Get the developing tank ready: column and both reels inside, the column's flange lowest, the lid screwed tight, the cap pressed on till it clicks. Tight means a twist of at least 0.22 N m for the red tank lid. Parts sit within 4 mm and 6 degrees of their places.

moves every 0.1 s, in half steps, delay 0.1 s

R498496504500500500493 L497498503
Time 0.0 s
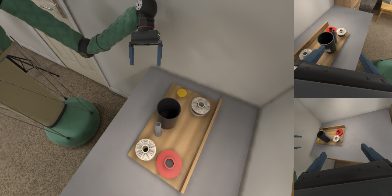C561 R399585251578562498481521404110e269633215 L489615354493562422404518522110e392650428

R519504513499494498500
R550516525497484500488
R578526536494476500500
R589530543494472500492
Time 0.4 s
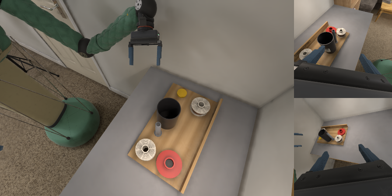C561 R406588255578562503488519403095e273633215 L489615354493562422404518522110e392650428

R595534548494470500500 L500496503
R594532549495470497491
R594530549495470497500
R594532549493470498492e587514528
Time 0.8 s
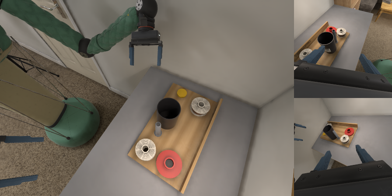C561 R427596264577562517510515402078e287634217 L489615354493562422404518523110e392650428

R593532547494470500500
R593532547496470498492
R595532548495470497500
R595532548495470497492
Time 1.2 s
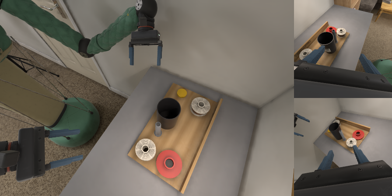C561 R447604274572563531531511406062e304636222 L489615354493562422404518523110e392650428

R593532547494470500500
R594532546494470500495e594496543
R591536546493470498500e593496547
R588540546495470497500e590492547
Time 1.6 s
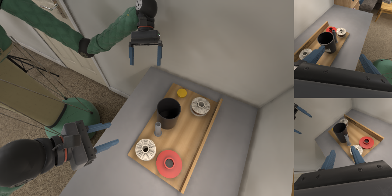C561 R468612283564564543551507414049e322635229 L489615354493562422404518522110e392650428

R586544543495470497500e588488548
R585550541494470500500e586486553
R583556542494470500500e589484556
R579558541493470498503e586482558
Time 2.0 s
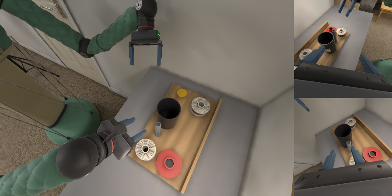C561 R486623292553565554569503428049e339633238 L489615354493562422404518522110e392650428

R569554536495474497500
R559544529496478498500
R537532519497486500495
R515522511497494500500
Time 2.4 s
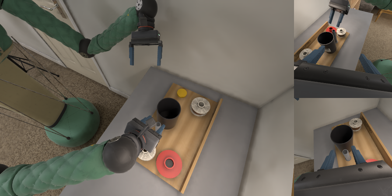C561 R501634299543567561582501442052e354629248 L489615354493562422404518522110e392650428

R500512500
R497508500
hold
hold
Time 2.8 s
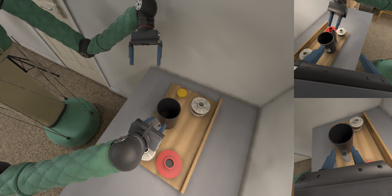C561 R502638299542567561582500443047e356629250 L489615355493562422404518522110e392650428

hold
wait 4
R496494501
hold
hold
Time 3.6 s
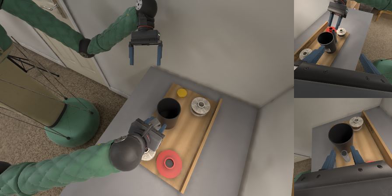C561 R502637299542567561582500443047e355629250 L489615355493562422404518522110e392650428

R497496503
hold
R498498501
R500512503
R501530507
R502544509
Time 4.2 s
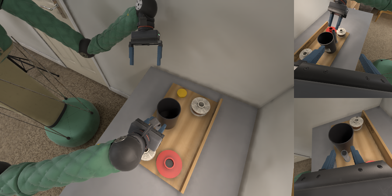C561 R502638299542567561582500443047e355629250 L489615355493562422404518522110e392650428

R502546509502500499500
R500538506
R497530503e509510523
R498512501
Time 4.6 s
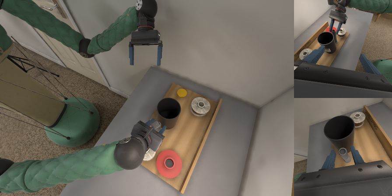C561 R502648301542567561582500443047e354632252 L489615355493562422404518522110e392650428

hold
hold
hold
R498496501500500500460
R498496501500500500460
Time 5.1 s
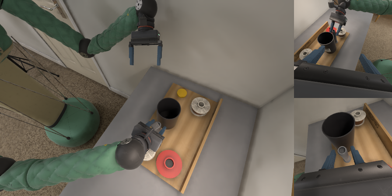C561 R502650301543567561582500443047e354633253 L489615355493562422404518522110e392650428

R498496501500500500460
R498496501500500500469
R496494501
R496482501
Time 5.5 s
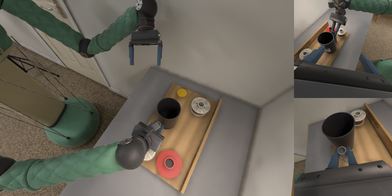C561 R502650301542567561582500443024e354633253 L489615355493562422404518522110e392650428

R490468501
R467470499
R439486496
R436496496
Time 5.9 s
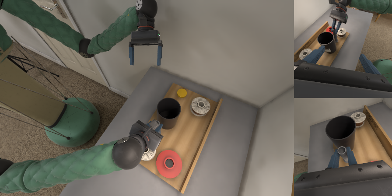C561 R500646301543567561582500443024e352633251 L489615355493562422404518523110e392650428

R451500497500498500500
R474506501
R490514501
R498514504
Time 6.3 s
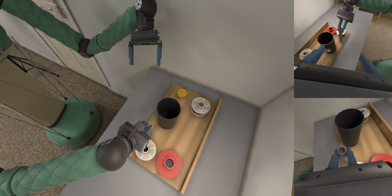C561 R489647300542567561582500443024e344636246 L489614354493562422404518522110e392650428

R500514503
R498508501
Re511504517
hold
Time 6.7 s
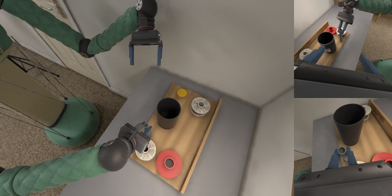C561 R489650300542567562583500444024e343637246 L489615354493562422404518522110e392650428

hold
hold
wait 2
R498498504
hold
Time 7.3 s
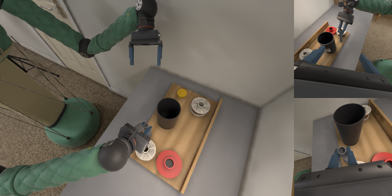C561 R489650300542567562582500443024e343638247 L489615354493562422404518522110e392650428

hold
hold
R498498501500500500523
hold
hold
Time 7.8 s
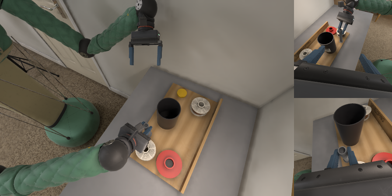C561 R489650300542567562583500444038e343638247 L489615354493562422404518522110e392650428

R498496501
R495488497
R488472486
R481456471500504500503
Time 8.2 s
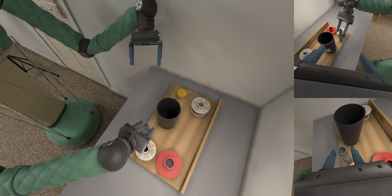C561 R489649299542567562582500443047e343638247 L489615354493562422404518522110e392650428

R475446458500512500500
R477452451500520500507
R489476457500528500500
R499500464500532500503
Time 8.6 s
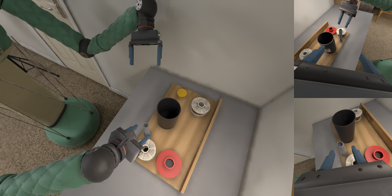C561 R485640290548567557576500435054e338636240 L489614354493562422404518522110e392650428

R505512472500534500500
R505518478498536501500e487522516
R502520480498536501500
R501520483500536500500
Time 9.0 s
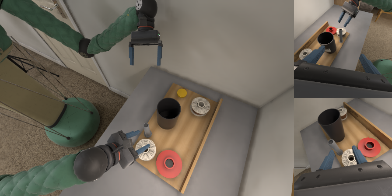C561 R486644284561567542557500418057e332639239 L489615354493562422404518522110e392650428

R503524485500536500500
R502526487499536498504
R501528489497534500500
R499526490498534501500
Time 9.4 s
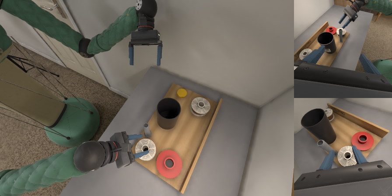C561 R487650280570567525534500406061e328644243 L489615354493562422404518523110e392650428

R499520493498528501497
R499516496500520500500
R500514497
R497514500
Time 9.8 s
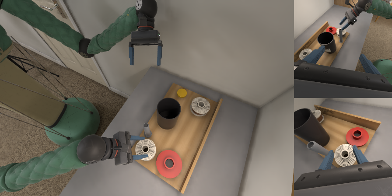C561 R487655278572568512516501401057e327649248 L489615354493562422404518522110e392650428

R498508501
R498504501
hold
hold
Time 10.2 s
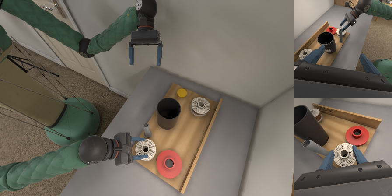C561 R487657278572568512516500401058e326650249 L489615354493562422404518522110e392650428

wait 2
R503512503
R508528506497502500500
R507532505
R503524503
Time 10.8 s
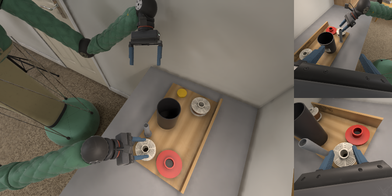C561 R488660278572568511516500401058e326650250 L489615354493562422404518522110e392650428

R498512501
hold
hold
R498496501500500500460
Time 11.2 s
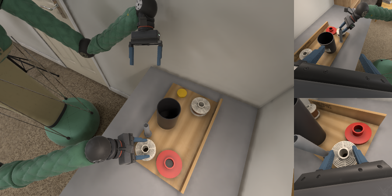C561 R488664279573568511515499401058e326651251 L489615354493562422404518522110e392650428

R498496501500500500460
R498496501500500500460
hold
R498496501500500500463
hold
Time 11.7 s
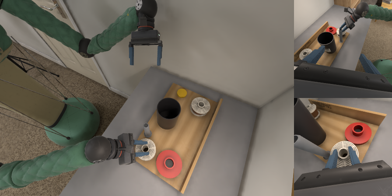C561 R488664278572568511516500401034e326651251 L489615354493562422404518522110e392650428

R498494501
R498474501
R498450501
R498420501500498500500e527482495
R498402504500496500500
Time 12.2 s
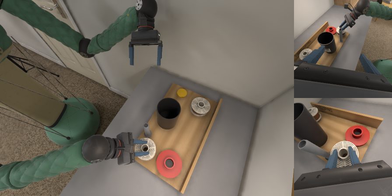C561 R488657278572568511516500401034e327650250 L489615354493562422404518522110e392650428

R498390504500496500500
R498388504500494500500
R499390514500494500500
R502398527500494500500
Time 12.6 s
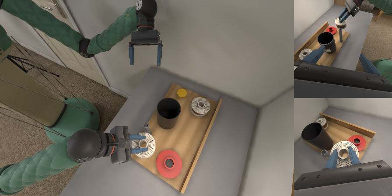C561 R488635279572568514519499402034e332644246 L489615354493562422404518522110e392650428

R505426559500494500500
R507460583500494500500e546498539
R506486587
R504498573500496500500
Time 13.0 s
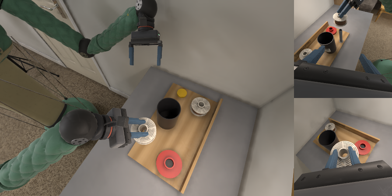C561 R490623292571568517523500403034e341640248 L489615354493562422404518522110e392650428

R502506540
R499510514
R497510500
R497504500
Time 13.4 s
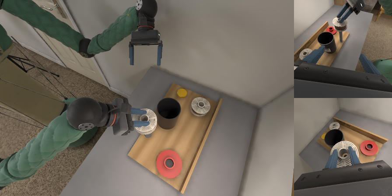C561 R490625299571568517524500403034e343642252 L489615355493562422404518523110e392650428

hold
hold
hold
R497504500
R497512500
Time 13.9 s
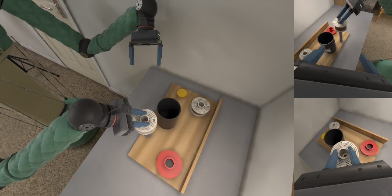C561 R490626299571568518524500403034e343642252 L489615355493562422404518522110e392650428

R497520500
R498524501
R498538501
R498550501
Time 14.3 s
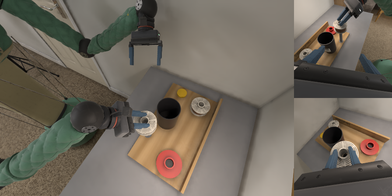C561 R490630299571568518524500403034e341643253 L489615355493562422404518522110e392650428

R498562501
R497566500e486522520
R497568500
R498568501
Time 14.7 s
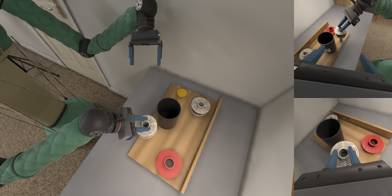C561 R490643299571568518524500403034e337647255 L489615355493562422404518522110e392650428

R498566501
R498564501
R498550501
R498532501
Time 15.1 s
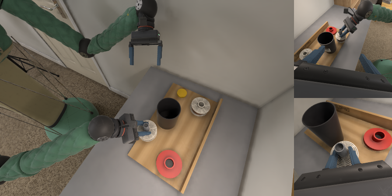C561 R490658299571568518524500403034e333651257 L489615355493562422404518522110e392650428

R497514500
hold
R497498503
hold
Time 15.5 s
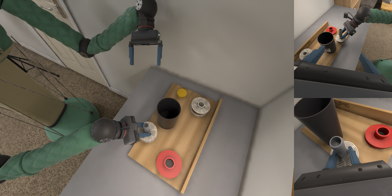C561 R490663298571568518524500403034e331652258 L489615355493562422404518522110e392650428

R498498501500500500524
R498498501
hold
hold
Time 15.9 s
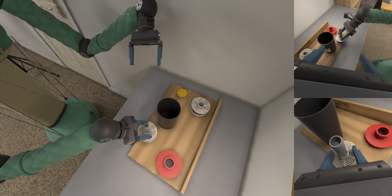C561 R490663299571568518524500403058e331652258 L489615355493562422404518522110e392650428

R498492501 L500498500500498500500
R496466501 L511500488500492500500e511492509
R494438500 L526504475500482500497e516488518
R494408500 L547508466500472500500
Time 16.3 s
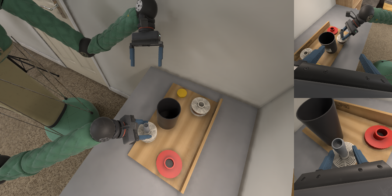C561 R490658299571568518524500403058e332652257 L491615353496562422403517518110e392650429

R493394498500500500504 L564516459498466501485
R496388483e537466485 L583528456498464504500e516482457
R502396465500500500515e536464480 L595538461500464506487e522474452
R511418436e531460471 L601542467501466507500e528466453
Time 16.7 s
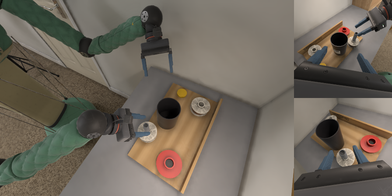C561 R489637296571568517524500403071e336647253 L506620344513562423401515495085e394647427

R519442411500500500506 L603546470501466507487e534460453
R523470397 L602544472500466506500e536456453
R523488394 L597546473500468506491e536452453
R523508394 L596550474499466508500e540446451
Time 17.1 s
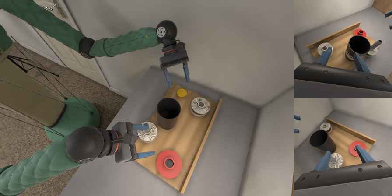C561 R494628277571568518524500403079e340639245 L528631338527564428404509472060e400641418

R522524400 L594556478499466508500e542440451
R518528419500500500500 L588566478501466507500e542436457
R512520443500500500504 L580572480501468507500e547430476
R504508471 L563566488500472506500e544434481
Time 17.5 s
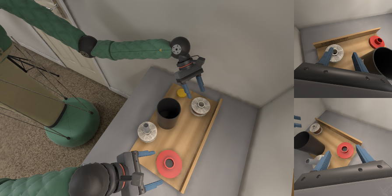C561 R499633257571568518525500403079e339634240 L548645332539566435413503451060e407631409

R499500493500500500497 L549552496498476504503e541438484
L524534498500486503500e529450488
L507520502e523462496
L498508504500498500495
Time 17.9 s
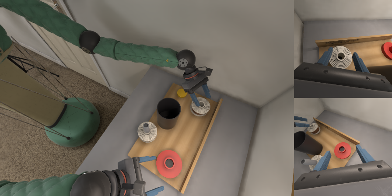C561 R499634255571568518525500403080e339634239 L557655330544567441420500440063e413623408

R498496501 L498504504
hold
L497498500
hold
